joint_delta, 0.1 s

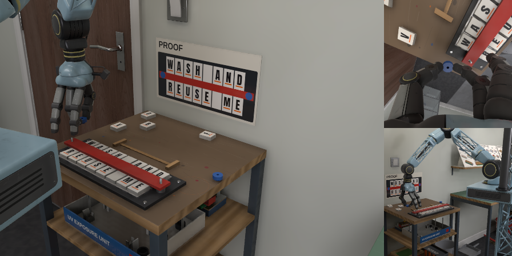R joints 9 51 41 106 -50 43 -126, 667 235 88, 1 -1 -100, -99 -12 -1, 21, tips 0 -23 175, 30 95 176, 0 21 177, -30 99 175. Torso joints 553. Base. Camera -215 -483 524, 85 34 -40, 38 -92 2

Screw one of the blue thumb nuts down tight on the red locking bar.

R539503550550447506301485t500510497i500500500m500484495r500496501 B500500500
